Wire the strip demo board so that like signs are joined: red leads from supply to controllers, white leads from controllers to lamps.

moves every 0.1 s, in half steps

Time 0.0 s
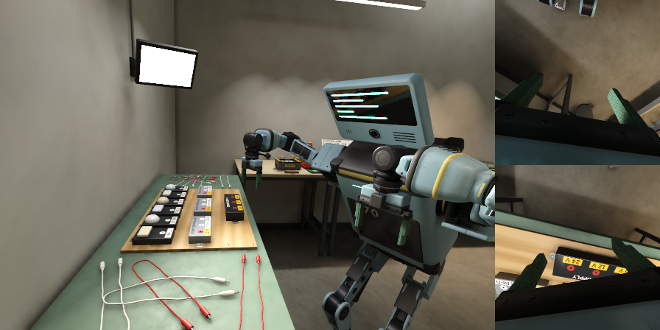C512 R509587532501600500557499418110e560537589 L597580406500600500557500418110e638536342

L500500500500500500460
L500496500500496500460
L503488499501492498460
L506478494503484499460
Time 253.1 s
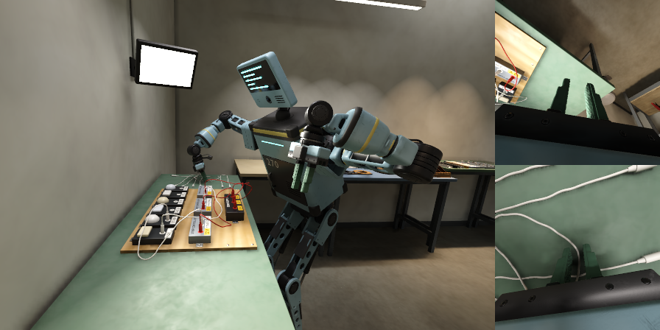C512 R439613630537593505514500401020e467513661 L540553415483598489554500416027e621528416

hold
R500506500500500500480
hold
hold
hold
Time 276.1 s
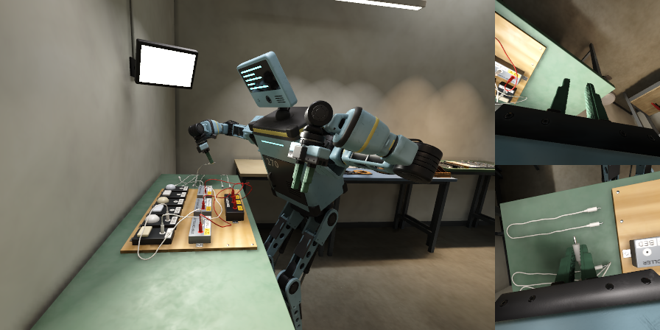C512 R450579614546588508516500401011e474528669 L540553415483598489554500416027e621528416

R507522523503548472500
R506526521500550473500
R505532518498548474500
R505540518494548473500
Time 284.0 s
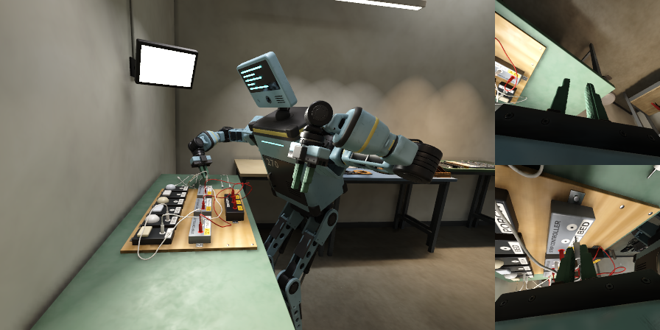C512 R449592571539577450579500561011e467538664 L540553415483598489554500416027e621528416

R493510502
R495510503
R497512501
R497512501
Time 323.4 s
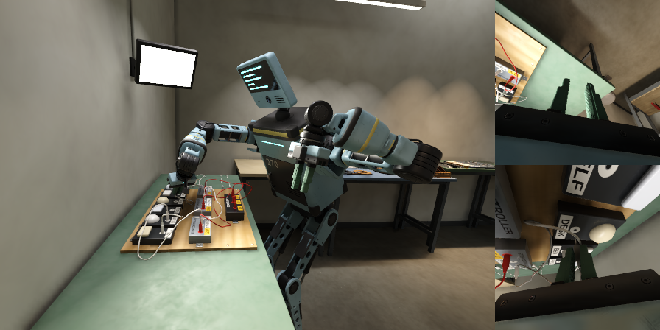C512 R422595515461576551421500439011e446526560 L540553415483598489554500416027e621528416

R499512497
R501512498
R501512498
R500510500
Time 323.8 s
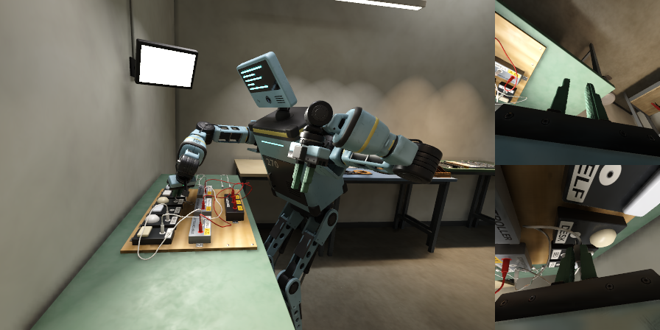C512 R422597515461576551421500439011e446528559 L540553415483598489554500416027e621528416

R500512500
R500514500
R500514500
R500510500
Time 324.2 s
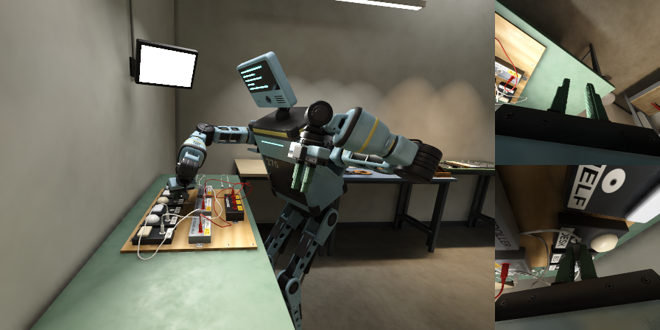C512 R422600515461576551421500439011e447530559 L540553415483598489554500416027e621528416

R500508500
hold
hold
hold
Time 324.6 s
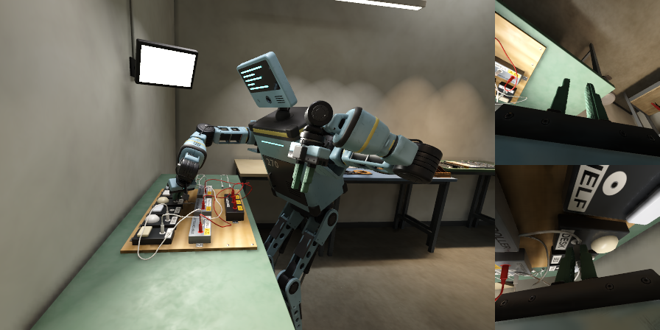C512 R422600515460576552421500439011e447530558 L540553415483598489554500416027e621528416

R500508500
R500514500
R500518500
R500522500
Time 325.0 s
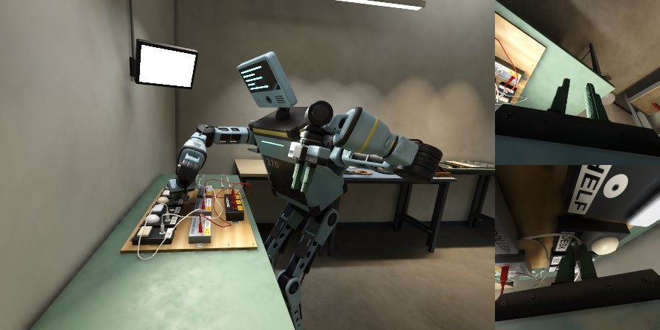C512 R422601515460575552420500439011e447531558 L540553416483598489554500416027e621528416

R499526502e501508498
R499528502
R500524500
hold
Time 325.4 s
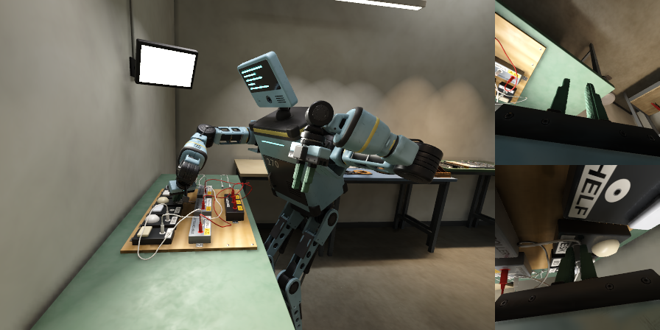C512 R422602515460575552420499439011e447531557 L541553416483598489554500416027e621528416

hold
hold
R499518502
R499510502
R500504500
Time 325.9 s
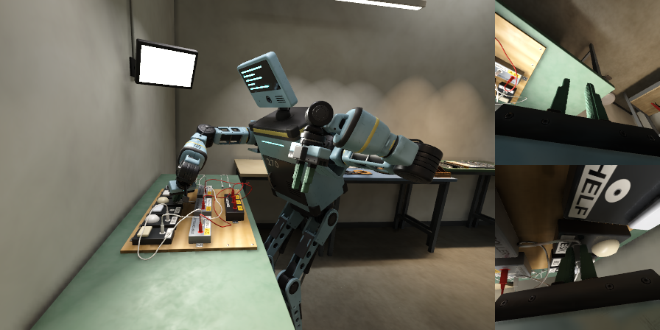C512 R422602515460575552420499439011e447531557 L541553416483598489554500416027e621528416

R500498500
R500496500
hold
hold
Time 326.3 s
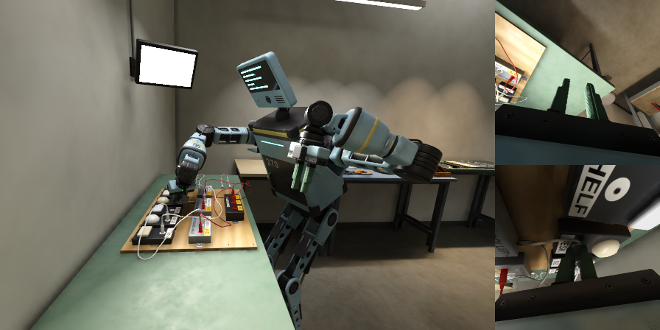C512 R422602515461576551421500439011e447531558 L540553415483598489554500416027e621528416

R500500500
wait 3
R500500500500500500516
hold
hold
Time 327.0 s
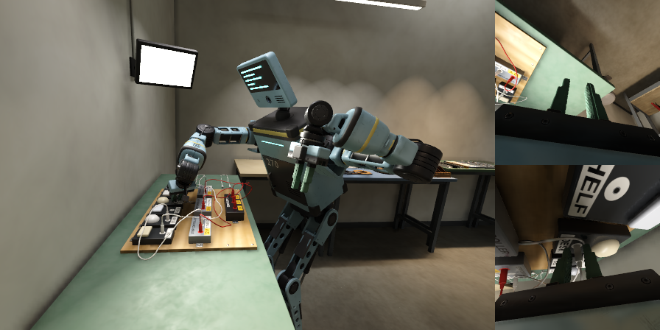C512 R422602515461576551421500439027e447531558 L540553415483598489554500416027e621528416

hold
hold
hold
R506488496
R512472489
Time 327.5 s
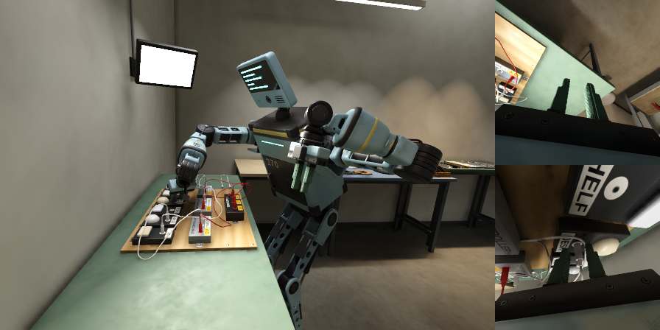C512 R423600514461576551421500439027e447530558 L540553415483598489554500416027e621528416

R519448481
R524428478500498500500e509454490
R524410491497486497500e503424511
R520408511494474494500e492410546
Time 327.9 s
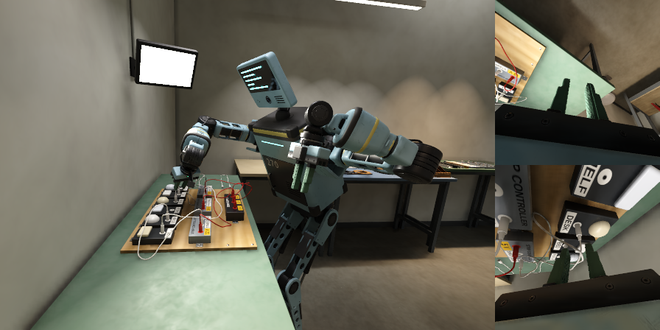C512 R427587511459577549423500436027e448520558 L540553415483598489554500416027e621528416

R507430525491460489500e478428575
R496460532488448486500e472454594
R489476534487442483500e470472608
R491482535490440480500
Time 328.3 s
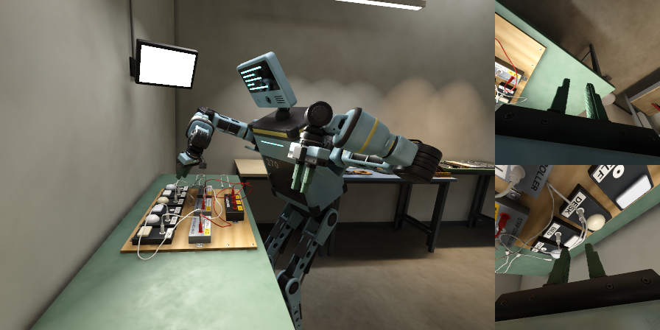C512 R427575518454586522456500410027e443509577 L540553415483598489554500416027e621528416

R491480535492440480500
R492488539496440480500
R491490541498440479500
R490492543498440479500
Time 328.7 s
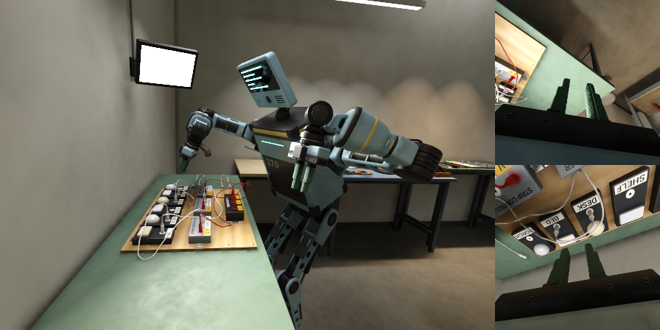C512 R426573527463593500500500400027e439509600 L540553415483598489554500416027e621528416

R492494546502440480500
R492494546505440478500
R492494546507440479500
R491496548509440480500
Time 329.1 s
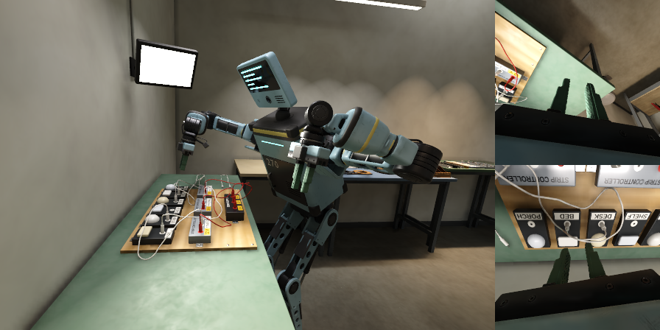C512 R424571537481598491543500410027e440513618 L540553415483598489554500416027e621528416

R492498550512438481500
R492498552514438483500e508504528
R490498551516440484500
R490498551517440487500
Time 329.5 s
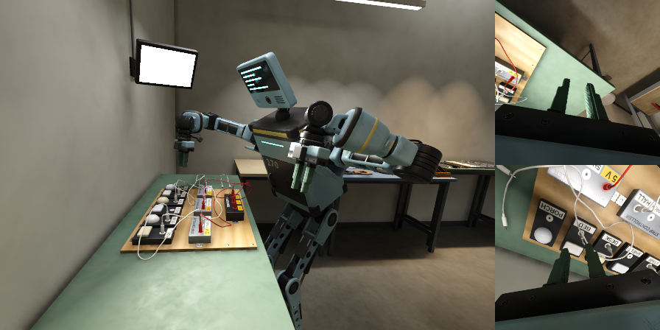C512 R422571546495600494575500433027e442515625 L540553415483598489554500416027e620529416

R489498553518440489500
R487500555520438490500e503496505
R487500555521438492500e503490503
R485500552523440495500e503490503
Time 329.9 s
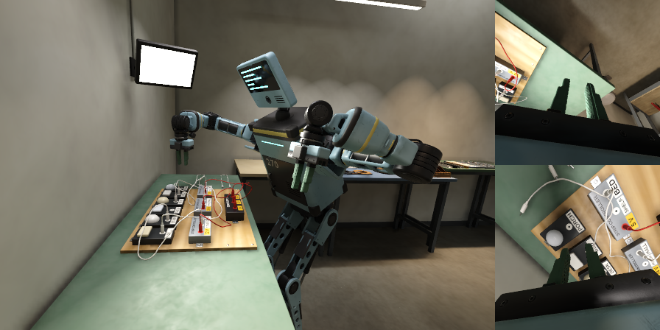C512 R419571559503599510598500478027e443515627 L540553415483598489554500416027e621528416

R485502554521440498500e503496505
R483502553523440501500
R484502551522440503500
R482504551522440503500
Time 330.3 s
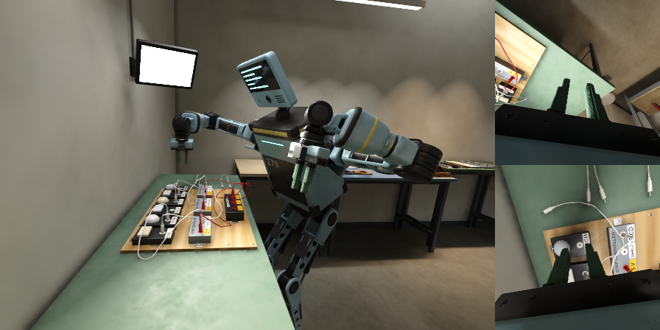C512 R416571569496597524599500517027e444515629 L540553415483598489554500416027e621528416

R480504548521440507500
R480504548520440509500e514500530
R479506546519438512500e518502537
R480508544519438514500e520510542
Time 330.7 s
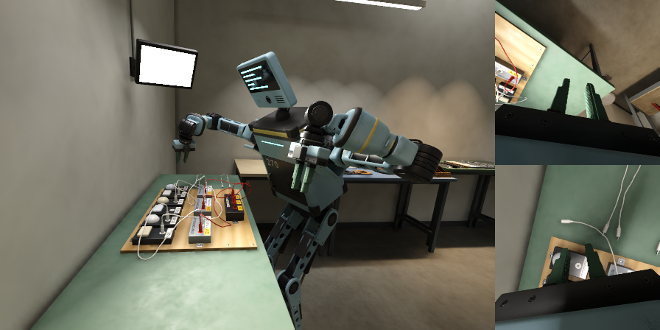C512 R411572581473591532577500563027e447516636 L540553415483598489554500416027e621528416

R481508540516440516500e527516555
R481512540513440517500e532528558
R482512536513440519500e539538569
R483516534511442518500e546542572
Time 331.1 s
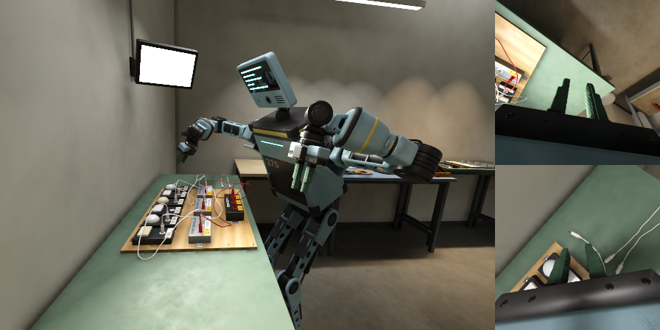C512 R407575589449583523542500591027e453521649 L540553415483598489554500416027e621528416

R483518532508440520500e560544576
R486522529506440521500
R490528526503440522500
R490536524502440521500
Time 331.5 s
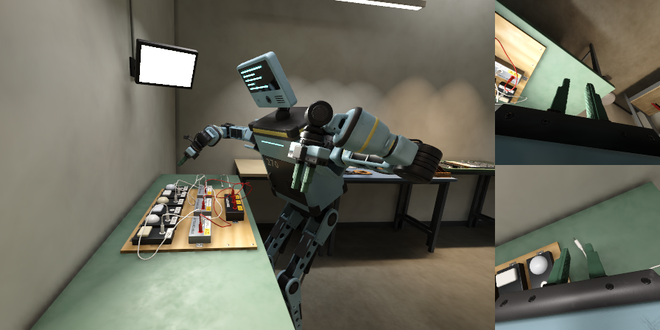C512 R405580595432573499499500600027e468532665 L540553415483598489554500416027e621528416

R492542518500444521500
R496548513498450518500
R497554510496464513500
R498556508498480508500
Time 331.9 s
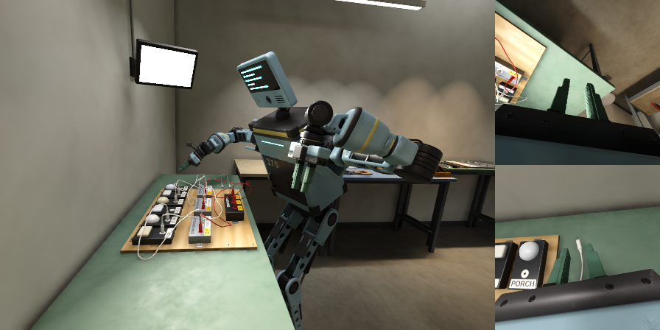C512 R404591597428565475467500595027e484539674 L540553415483598489554500416027e621528416

R499546504
R498532499500498500500
R498516499
hold
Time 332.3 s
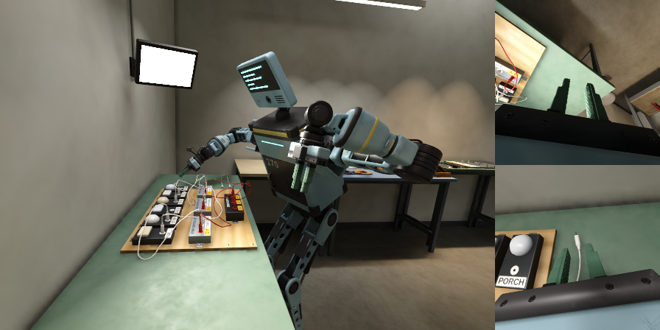C512 R404597597428564474465499594027e483539674 L540553415483598489554500416027e621528416

R500500500
hold
R498500499
R489504494
R478510491498498499500
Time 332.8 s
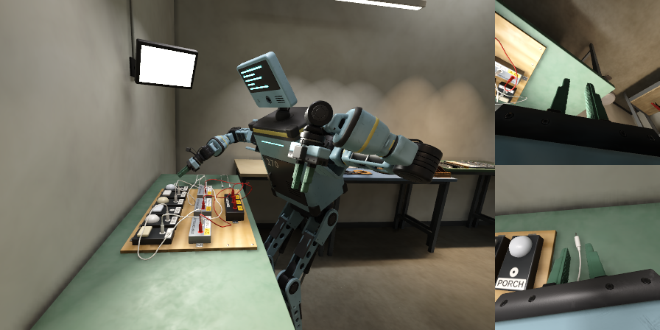C512 R402597597428564474465499594027e482538673 L540553415483598489554500416027e621528416

R465522485498496499500
R456534480500494500500
R457542478500494500500
R464546482498494499500
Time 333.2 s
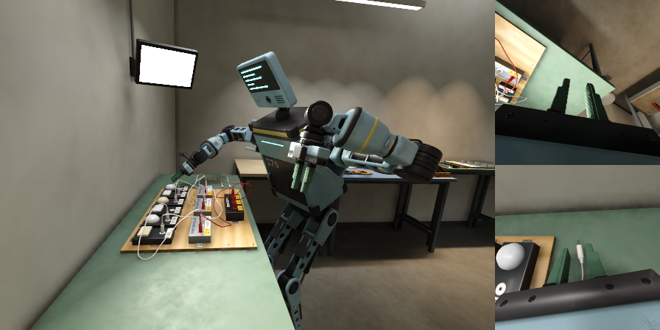C512 R394604593429564471462500592027e472536668 L540553415483598489554500416027e621528416

R476544488
R487538494
R495526496e487506488
R498516499e497508495
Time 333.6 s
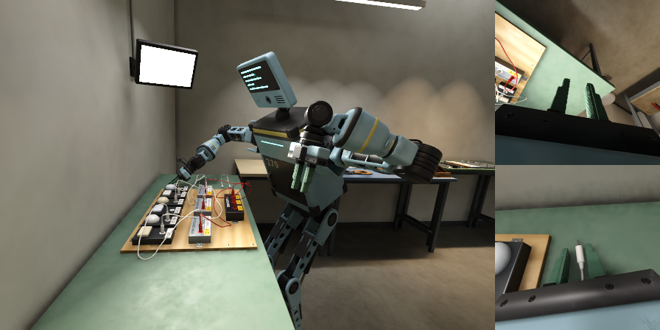C512 R391612591430565469460501592027e466536663 L540553415483598489554500416027e621528416

hold
hold
hold
hold
R500502500500500500474
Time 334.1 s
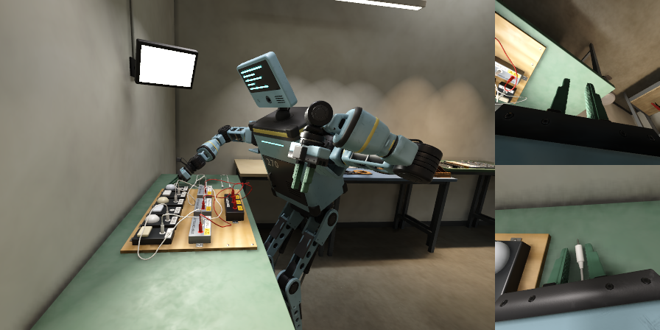C512 R391612591430564469460501592027e466537663 L540553415483598489554500416027e621528416

hold
R500502500
R501502496500500500500
hold
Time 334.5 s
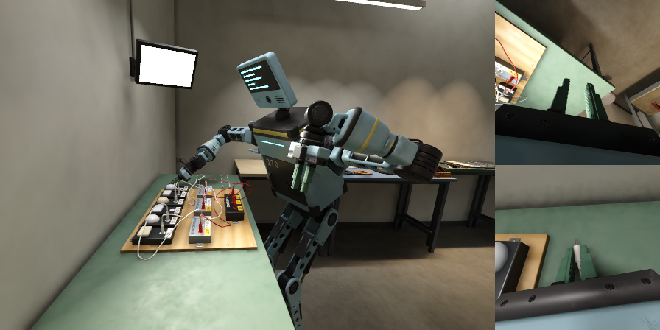C512 R391612592429564470461500592011e466537663 L540553415483598489554500416027e621528416

hold
hold
R501492498
R501476498
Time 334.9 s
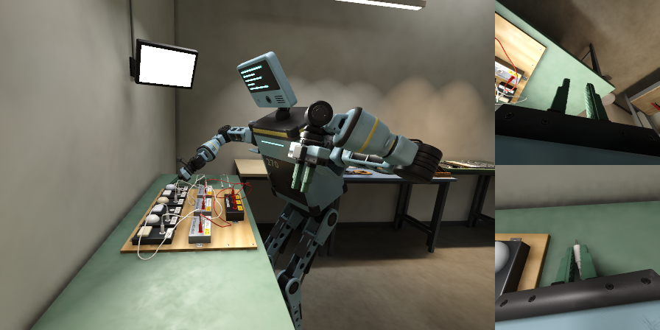C512 R391612591430564470461500592011e466537663 L540553415483598489554500416027e621528416

R501448496501504498500
R506428489502510494500
R516416476505524485500
R529412461506538475500
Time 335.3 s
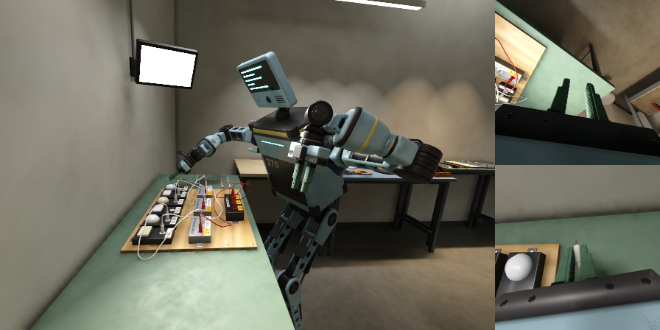C512 R392598589431568477469501595011e468535664 L540553416483598489554500416027e621528416

R540426446506546468500
R546442435505548466500e422460423
R550456430503548465500e421454405
R553464425500548466500
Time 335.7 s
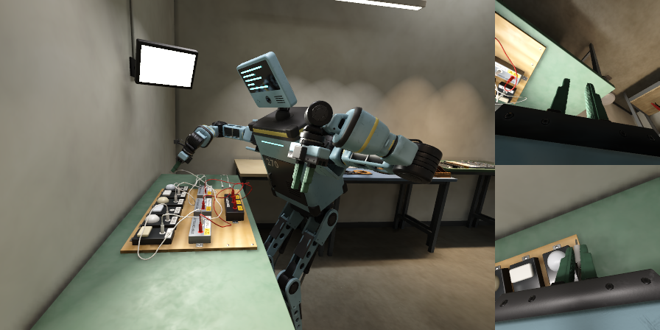C512 R402585577445584501503501600011e453527650 L540553415483598489554500416027e621528416

R558474418496550467500
R559478414493550468500
R560482412489548469500e460476401
R561484406487548469500e470478411
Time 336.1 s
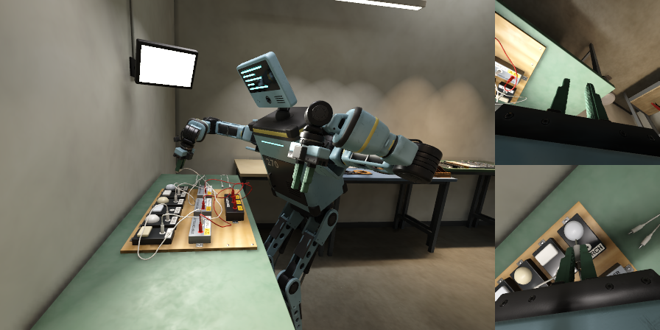C512 R414579559469594513539500592011e442521628 L540553415483598489554500416027e621528416

R562486404484548472500e476490417
R563490402481548473500e482498425
R561492402479546474500e487502435
R560490397476546476500e491500436
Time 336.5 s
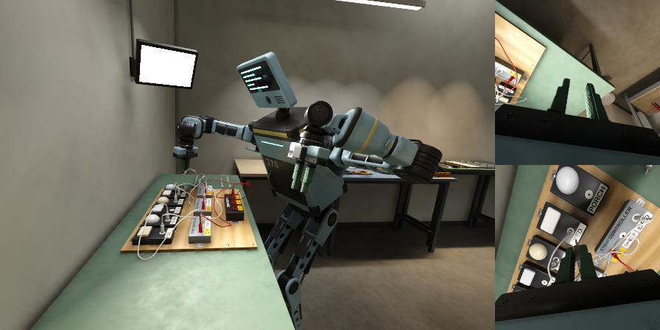C512 R427577538492599507569500573011e438520611 L540553415483598489554500416027e621528416

R561494395474548477500
R558496397473548481500
R556496398471548485500
R556498398471548486500e499510458
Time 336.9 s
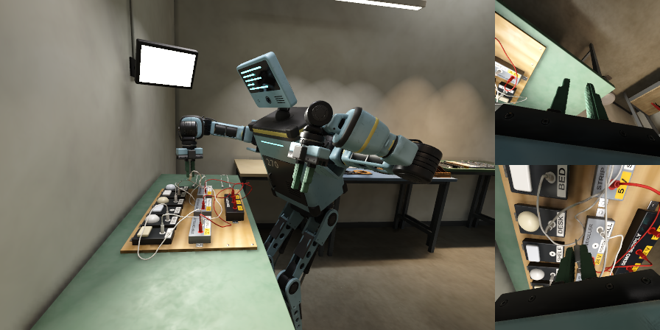C512 R440576515506599488590500544011e437522600 L540553415483598489554500416027e621528416

R554500397470548488500e500508460
R549502398467548492500e501512458
R546506401466548495500e502510461
R545508405467548498500
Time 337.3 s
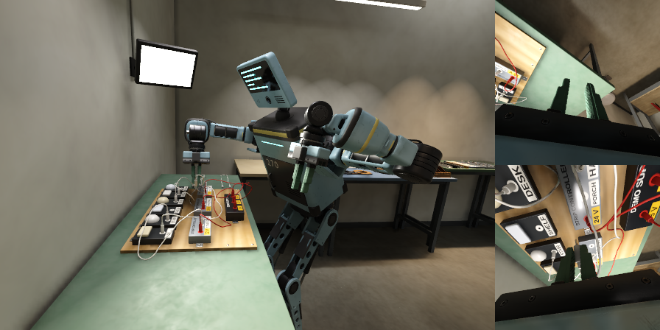C512 R451576494504593464600500509011e437524590 L540553415483598489554500416027e621528416

R542514408468548502500
R538522413467548504500
R531528424468546507500
R524536438473540506500
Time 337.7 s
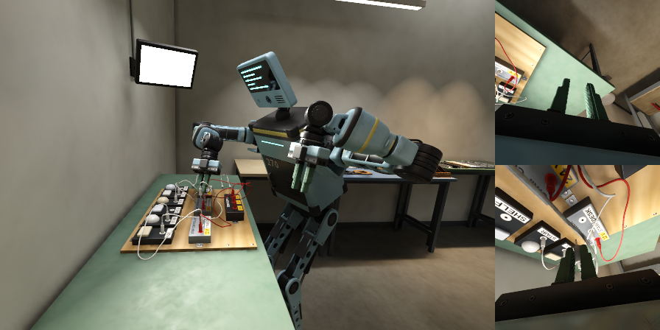C512 R459581475486582445597500475011e439528577 L540553415483598489554500416027e621528416

R518546455482526505500
R511552472491514503500e510538470
R506544487e508526482
R503530497
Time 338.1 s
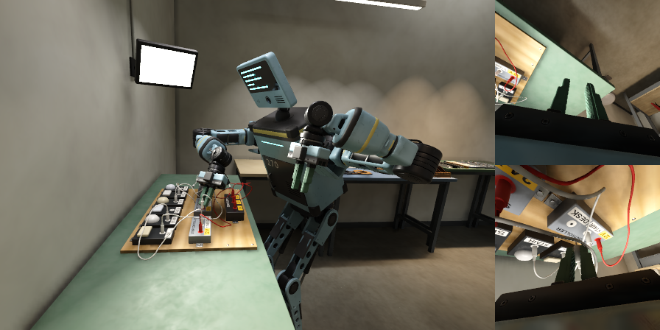C512 R463591469476577441593499462011e441537570 L540553415483598489554500416027e621528416

hold
R500506500
R498500499
hold
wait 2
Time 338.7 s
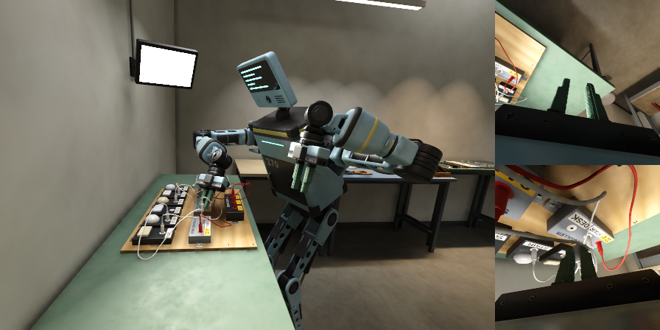C512 R462592468476577441593500462011e442538570 L540553415483598489554500416027e621528416

R499504502
R498508506
R498512506
R497514503
